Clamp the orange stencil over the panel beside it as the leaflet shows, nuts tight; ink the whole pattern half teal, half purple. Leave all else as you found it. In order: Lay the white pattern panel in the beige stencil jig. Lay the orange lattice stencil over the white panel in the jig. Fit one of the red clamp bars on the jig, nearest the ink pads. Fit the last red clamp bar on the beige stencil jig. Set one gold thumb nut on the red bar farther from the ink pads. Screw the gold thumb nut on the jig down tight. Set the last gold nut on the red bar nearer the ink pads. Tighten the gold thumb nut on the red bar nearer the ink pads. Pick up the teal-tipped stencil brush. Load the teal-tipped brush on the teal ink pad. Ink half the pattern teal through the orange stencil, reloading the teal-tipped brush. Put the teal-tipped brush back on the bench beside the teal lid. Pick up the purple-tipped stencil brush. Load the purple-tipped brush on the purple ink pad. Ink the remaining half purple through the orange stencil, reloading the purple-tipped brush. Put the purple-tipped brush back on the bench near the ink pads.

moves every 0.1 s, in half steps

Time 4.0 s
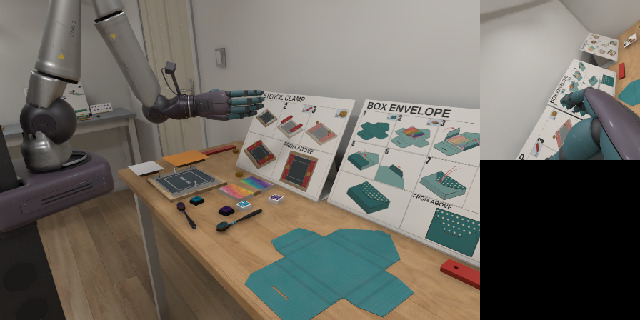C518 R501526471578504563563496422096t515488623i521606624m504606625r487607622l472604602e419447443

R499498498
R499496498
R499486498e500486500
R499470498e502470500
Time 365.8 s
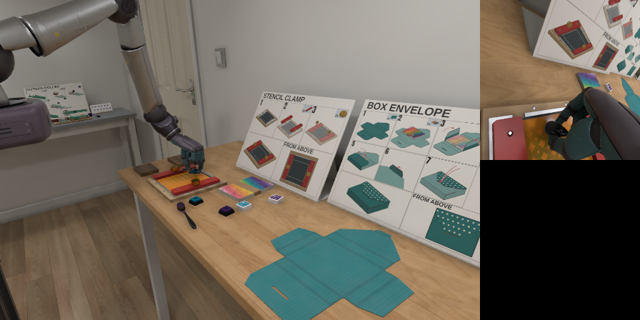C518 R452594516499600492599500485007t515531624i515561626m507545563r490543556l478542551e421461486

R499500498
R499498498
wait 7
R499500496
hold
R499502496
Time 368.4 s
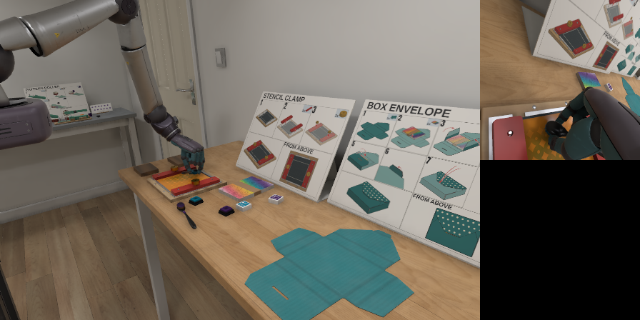C518 R452594516499600492599500485007t515531624i515561626m507545563r490543556l478542551e421461486

R479502484498500500500
R458500471
R438500458
R424498450
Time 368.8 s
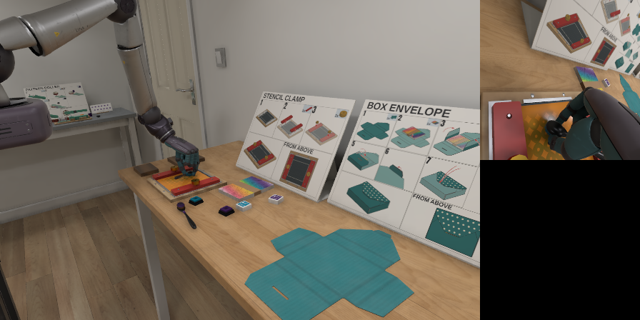C518 R446594512499600491599500485007t516531624i515561626m507545563r490543556l478542551e419460487

R417500444
R415500444
R421498445
R443492463500498502500
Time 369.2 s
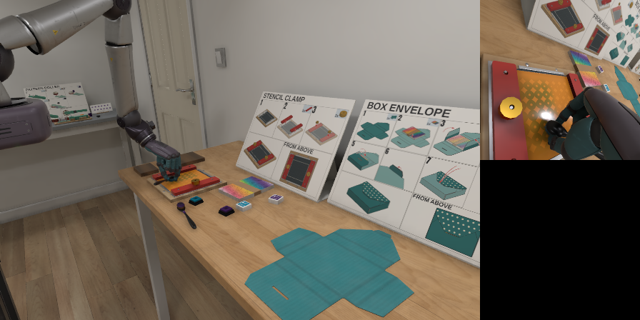C518 R432594502499600491599499485007t516531624i515561626m507545563r490543556l478542551e416458489

R474486489500494502500
R515484524500488500500
R546486553500482500500
R568492573500478500500
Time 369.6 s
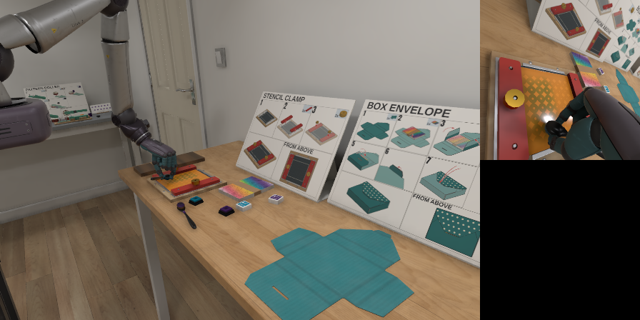C518 R432592505499600491600500491007t516531624i515561626m507545563r490543556l478542551e415456489

R575496579500478500500
R576502577500478500500
R571506571500480500500
R549512550
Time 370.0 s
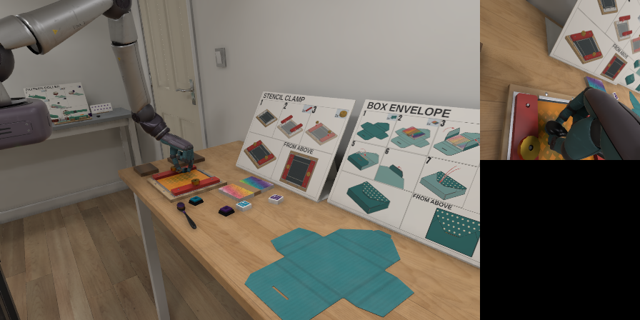C518 R445593519500600490600500505007t516531624i515561626m507545563r490543556l478542551e417458489

R524512527502494500500
R499510504
R482504489
R458500471
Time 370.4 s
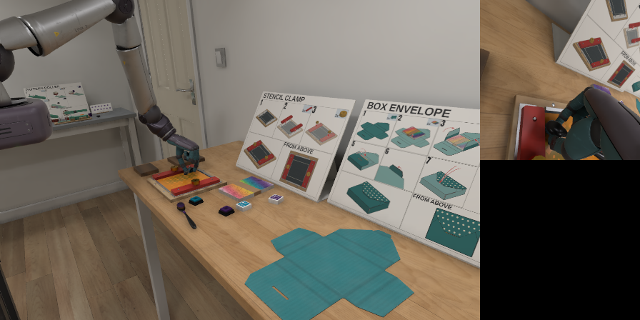C518 R447595522500600491600501507007t516531624i515561626m507545563r490543556l478542551e417460489

R438498458
R422498447
R417500444t500514495
R415500444
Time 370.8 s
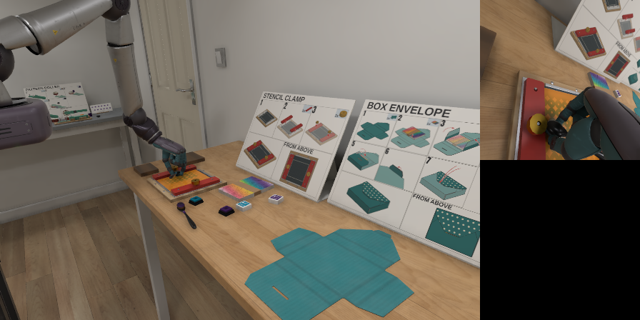C518 R435595514500600491600500507007t516531624i515561626m507545563r490543556l478542551e414458490

R421498445
R446492462
R478486480
R525484506500504500500
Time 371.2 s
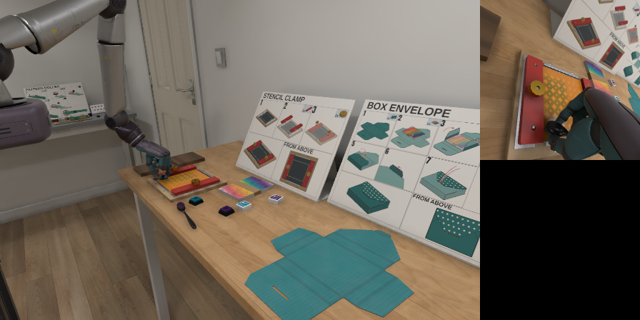C518 R425593507500600491600500507007t515531624i515561626m507545563r490543556l478542551e412456492

R564486526500506500500
R589492541500510500500
R598496545500510500500e527512482
R596502545500510500500e531524485
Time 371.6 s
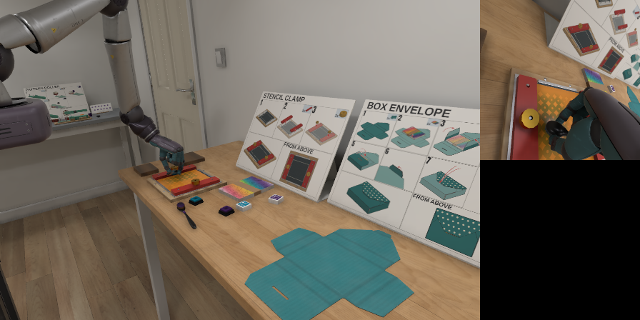C518 R436592512500600491600500503007t515531624i515561626m507545563r490543556l478542551e415456489

R589506541500510500500
R561512528
R532512512
R502510499
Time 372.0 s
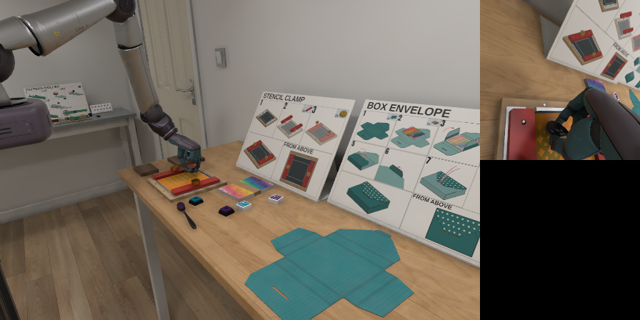C518 R450594519499600490600501498007t515531624i515561626m507545563r490543556l478542551e419461488

R484504488
R460500471
R438500458
R422498447
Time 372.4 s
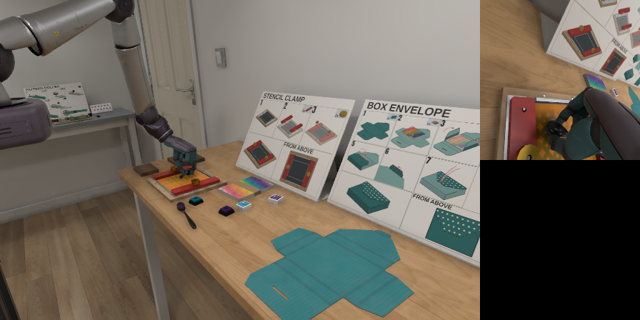C518 R444595515499600491600500498007t515531623i515561626m507545563r490543556l478542551e418459489

R417500444
R415500444
R421498447500502500500
R446492460t502513496
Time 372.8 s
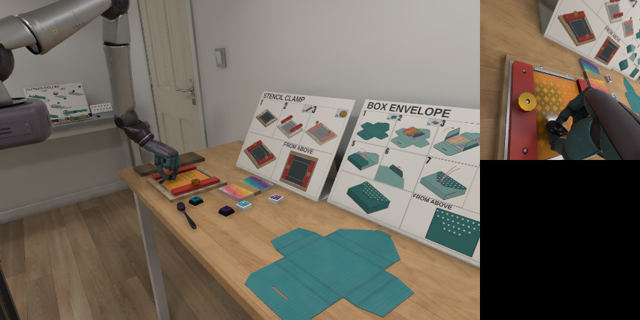C518 R430595506500600491600500498007t515531623i515561626m507545563r490543556l478542551e414457491

R479486478500506500500
R526484502500510500500
R566486523500514500500
R592492536500516500500
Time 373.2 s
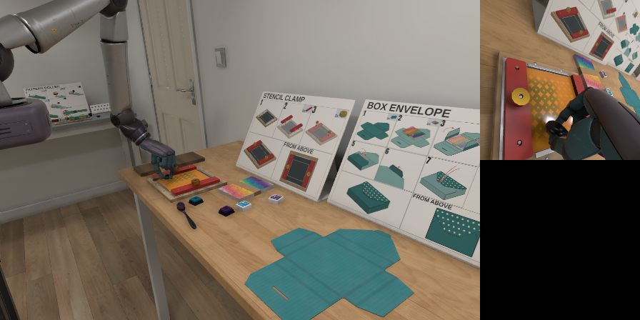C518 R431592505499600491600500493007t515531624i515561626m507545563r490543556l478542551e414456489

R601496540500516500500
R599502539500516500500
R592506537500514500500
R564512524500510500500
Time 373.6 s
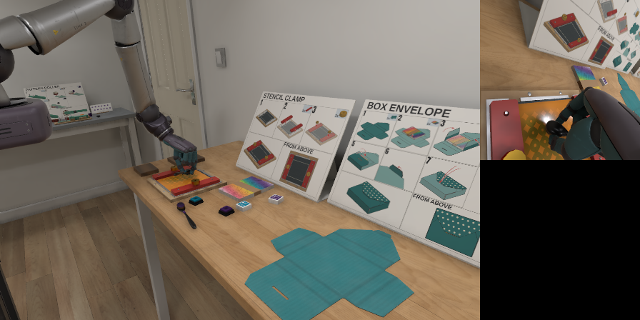C518 R449593513498600491599500483007t515531624i515561626m507545563r490543556l478542551e419459487

R532512510
R503510497
R483504485
R460500471
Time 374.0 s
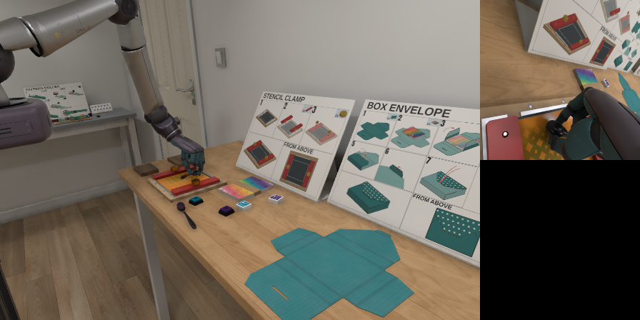C518 R452595514498600491598500481007t515531624i515561626m507545563r490543556l478542551e421462487

R438500458
R424498448
R417498444
R415500444
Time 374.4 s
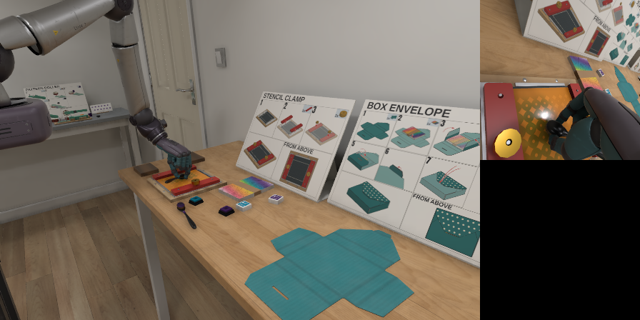C518 R440595506498600491598500481007t515531624i515561626m507545563r490543556l478542551e417458488

R421500447
R444500461
hold
hold
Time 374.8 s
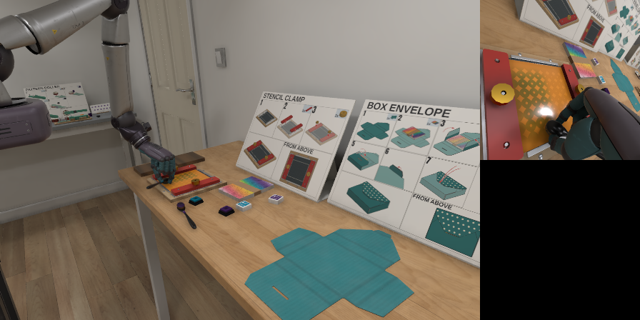C518 R430595499498600491598500481007t515531624i515561626m507545563r490543556l478542551e415457490

hold
hold
R499492498t501509498i502489497m500500499
R504484501t500507499i501491498
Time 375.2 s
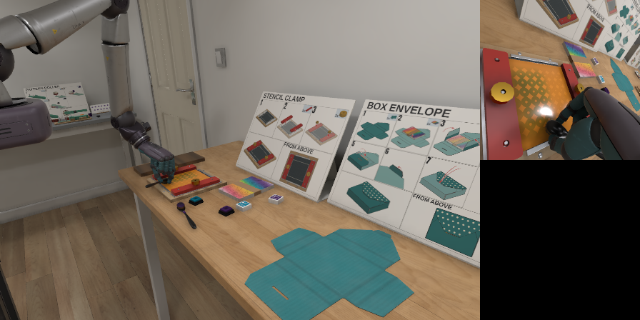C518 R429594499498600491598500481007t515531624i516561626m507545563r490543556l478542551e415457490

R531482518t500505499i501493498m500499500l500500501
R559486536t500504499i501495498m500499502r500500501l501499502
R582490550t500504499i500496499m500499504r500499503
R589496555t500503499i500497499m500499504r500499503l501499503
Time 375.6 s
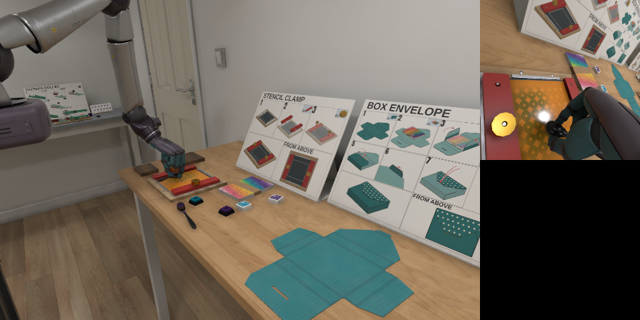C518 R440592506498600490598500481008t515530624i515561626m507544565r490542558l479541552e416456488

R589502555i500498499m500500504r500499503
R582508552m500500503r500499503l500499503
R559512536t500502500m500500503r500499503
R532512518502500499500m500500503l500499502
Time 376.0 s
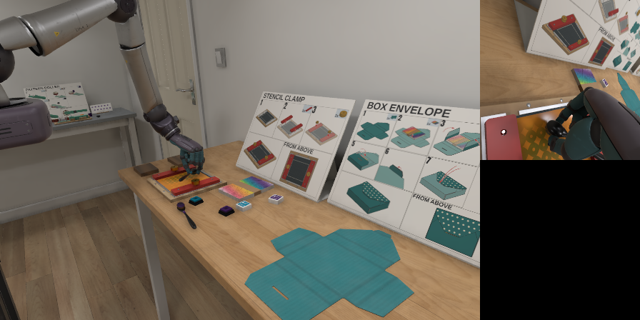C518 R453594514498600490598500481008t515529624i515562625m507544569r490541562l478540556e420460486

R510508502507500498500r500500502
R501502496513500497500i500498500l501500501
R498500493522500495500
R500498494528500495500m500500501
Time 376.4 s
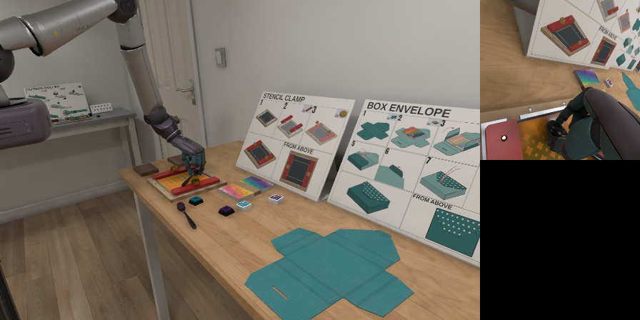C518 R453595514500600499598500481008t515530624i515562626m507544571r490541563l479540557e421461486

R498498493528500495500l500500501
R498498493522500495500t500501500
R497498495513500497500i500499500l501500500
Rt500499500i500501500m500500499l500500499
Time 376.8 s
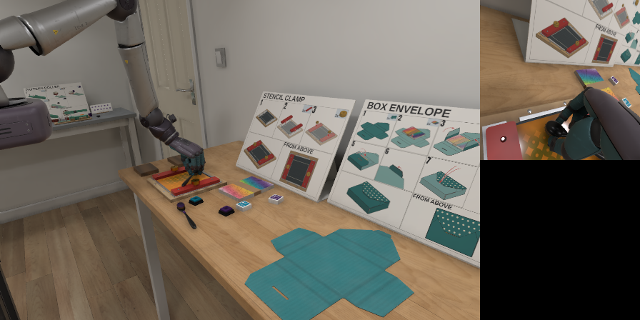C518 R453594514502599511598500481009t515529625i515562626m507544571r490541563l479540557e421459485

Rt500497500i500504500
Rt500495500i500506500
Ri499506500m500500502r500500501l500500501
Rt500499500r500500502l500500502
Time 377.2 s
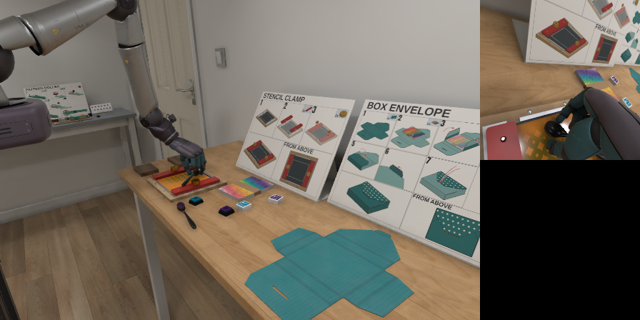C518 R453594514502599511598500481016t515525625i515568626m507544572r490541564l478539557e421459485

Ri500501500
Rm499500502
R500498500493500502500r500499501l501500501
R501500502483500504500
R502500507472500505500
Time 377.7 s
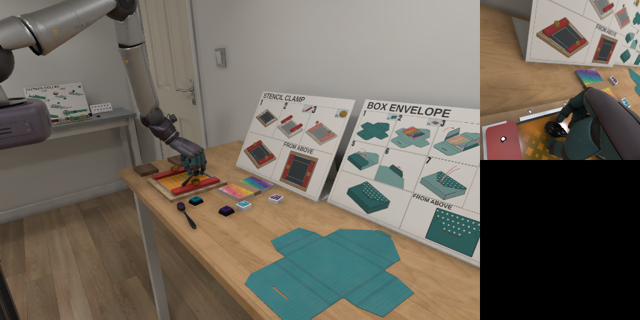C518 R453594514501600507598500481016t515525625i515569626m506544574r490540566l479539559e421459485

R502500509463500507500
R499500510463500507500
R500500508469500507500
R500500502480500505500
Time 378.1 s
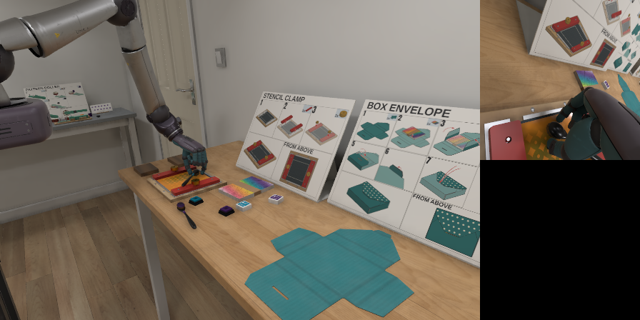C518 R454595516498599487598500481016t515525625i515569626m506544574r490540566l479539559e419463488

R498500500
hold
Rt500506500i500493500
hold
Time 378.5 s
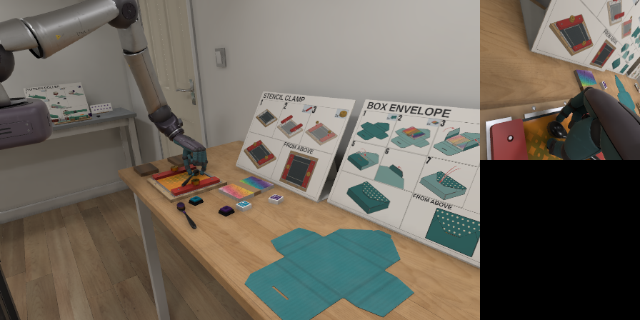C518 R453595516496598482598500481014t515526625i515568626m506544574r490540566l479539559e420464489

Rt500506500i500493500
Ri500494500
Rt500503499i500495499m500500499
Rt500504499i501494498r500500499l500500499
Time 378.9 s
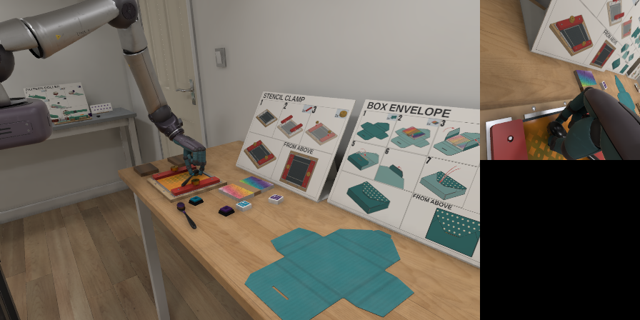C518 R453595516496598483598500481009t515530625i515562627m506544574r490540566l479539559e420464489

R500496498
R499486496496500501500m500500499
R500472494491500502500
R498448491485500502500
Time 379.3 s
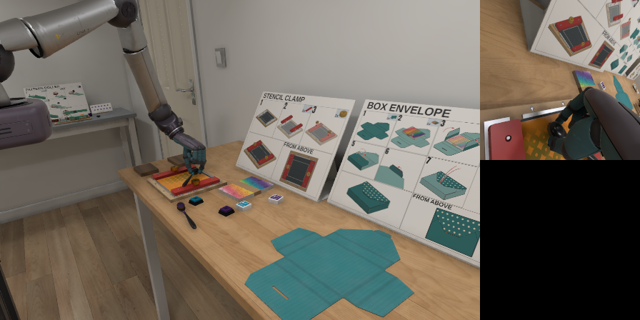C518 R453593515496598480598500481009t515529625i516561626m506544573r490540565l479539558e420463488

R497430489478500505500
R496420484469500507500
R495420478463500507500
R494428474459500508500
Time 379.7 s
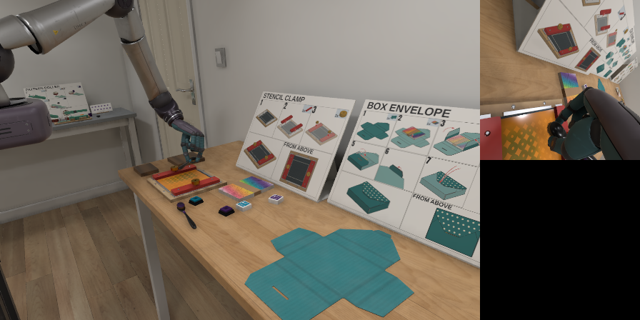C518 R453580513493593465598500481009t515529625i516561626m506544573r490540565l479539558e418457486

R493438469459500508500
R494452474465500508500
R495466480476500506500
R497480489487502503500
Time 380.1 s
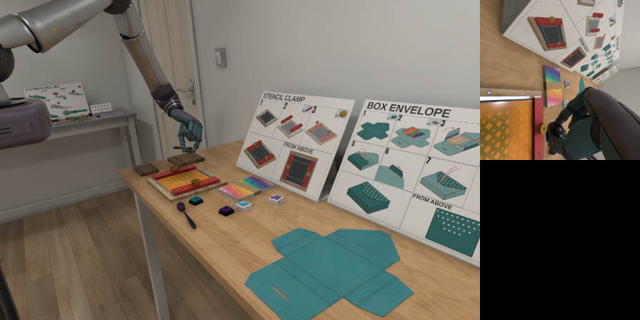C518 R452571508489583446598500481009t515529625i516561626m506544573r490540565l479539558e417455486

hold
hold
R499500498498500500500
hold
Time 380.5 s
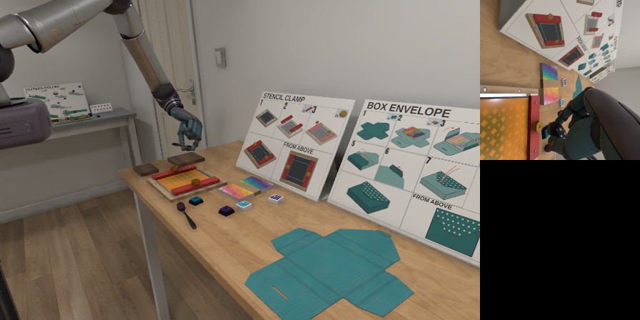C518 R452570507488582444598500480009t515529625i516561626m506544573r490540565l479539558e417455487

hold
R500500498504500499500t501507499i501494499r500501499
R502504500511498499500t501510498i501491498m500500497r500500498l500500498
R501508502517498498500t501511497i501490497r500500497
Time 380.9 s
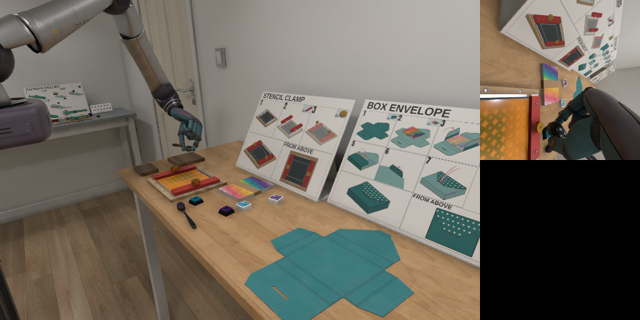C518 R452570507489583445598500480008t515530625i516562626m506544572r490540564l479539558e417455486

R500514506523498498500i501489497m500500497r500500497l501500497
R502520509532498496500m500500497r500500497
R501524511539498493500m500500497r500500497l501501498
R501526513543496492500m500500497l500500498
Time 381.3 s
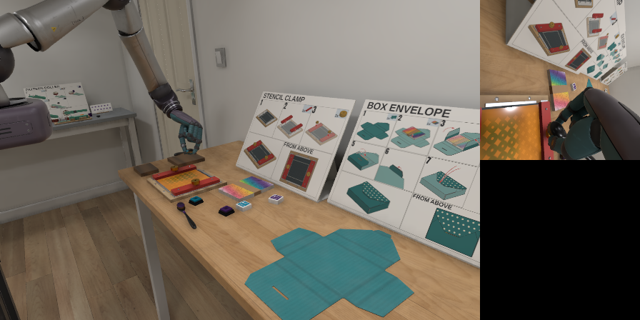C518 R452574510492591460598501482008t515530625i515561626m506544568r491540561l479540555e418452484

R501526513543496492500
R501528513543496492500m500500497r499501498l500501498
R501528513543496492500
R501528513543496492500
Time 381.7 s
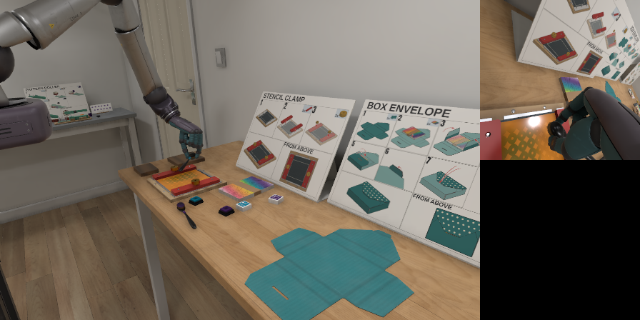C518 R453579514497599485599500484008t515530625i515561626m506544565r490541558l479541553e418450482

R499528510539498493500
R500528508532498496500r500502499
R499530506524498496500e501518513
R500530502515498498500
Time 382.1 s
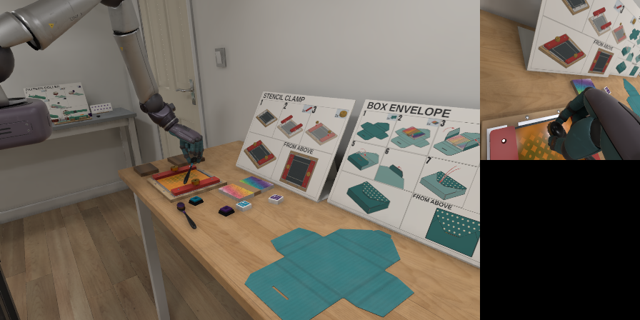C518 R453585516500600505599500486008t515530625i515561626m506544565r490542557l479541552e418451483

R498530500509500498500
R500530498
R500528498
R500526498
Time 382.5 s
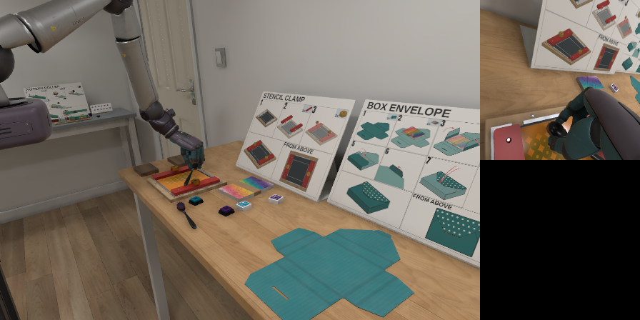C518 R453590517501600508599500486008t515530625i515561626m506544565r490542557l479541552e419456485

R499522498
R499518498
R499512498
hold
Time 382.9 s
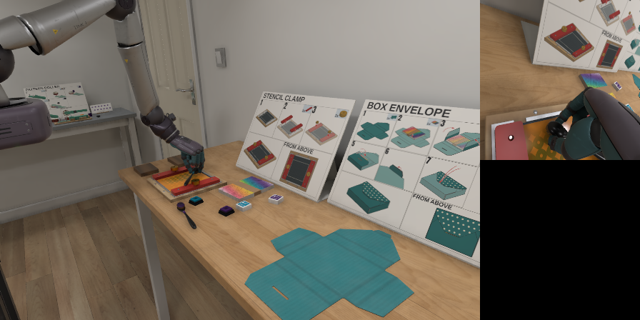C518 R453594517501600508599500486008t515530625i515561626m506544565r490542557l479541552e420459486

hold
hold
R500498498502500500500t501509498i502491497
R499498496504500499500t500507499i501492498m500500501r500500501
R499498496506500500500t500506499i501493498m500500502r500499502l500500501
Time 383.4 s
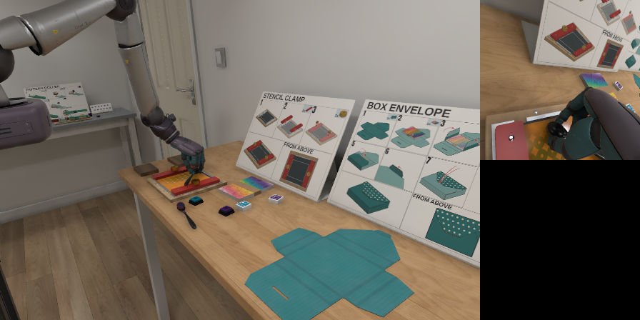C518 R453594517501600509599500486008t515530625i516561626m506544565r490542557l479541552e420459486

R499498496t500505499i500495499
Rt500502499i500498499m500500499r500500499
Rt500499500i500501500l500500499
Rt500497500i500503500
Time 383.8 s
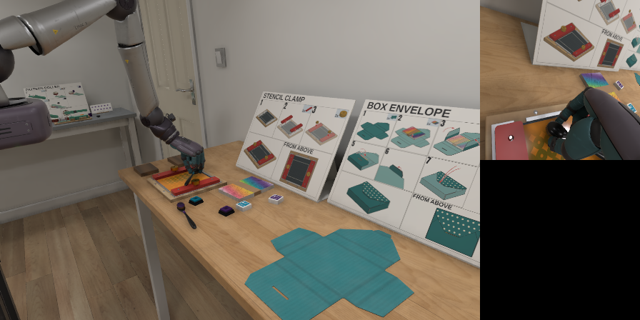C518 R453594517501599511599500486010t514528625i515562626m506544565r490542558l478541553e421459485

Rt501495500i500505500
Rt501494499i500508499m500499503r500499504l501499502
Rt501498499i500505499m500498504l501498503
Rm500499507l501499505
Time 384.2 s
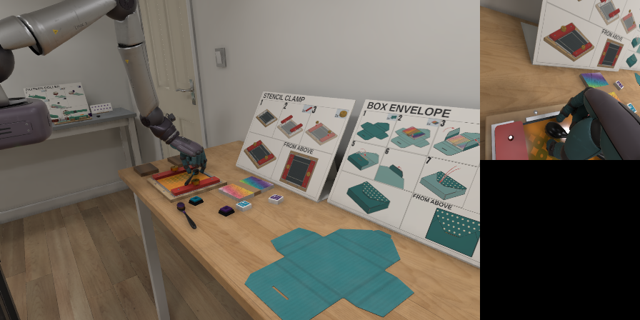C518 R453594517501599511599500486017t515524624i515569625m506543568r490541561l479539555e421459485

Rr500500502l500499504
R500498500494500500500t500501500i500499500m500501504r500500502l500500503
R501500502483500502500m500500502r500500502
R501500504472500503500m500500502r500500502l500500502
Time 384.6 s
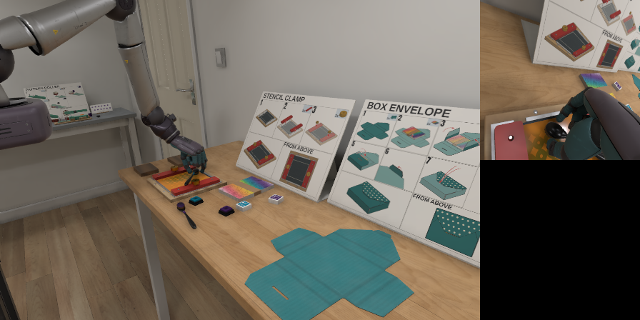C518 R453594517501600505599500486016t515525624i515569625m506543573r490541563l479539558e420459486

R500502508464500505500r500500502
R500502508464500505500m500501501r500500502
R499502506468500504500
R498502501481500503500r500499501
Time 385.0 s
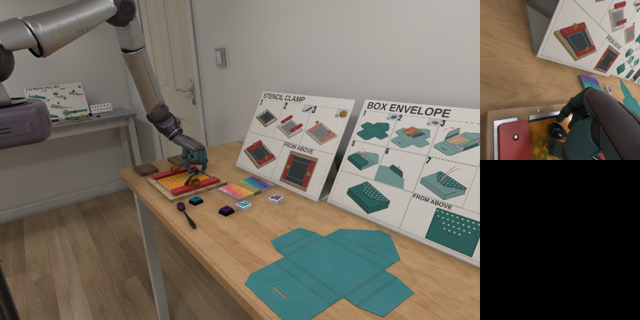C518 R453595518498599485599500486016t515525624i515569625m506543574r490541565l478539560e418463489

hold
R499498498498500501500
R500498498t500504500i500496500
hold
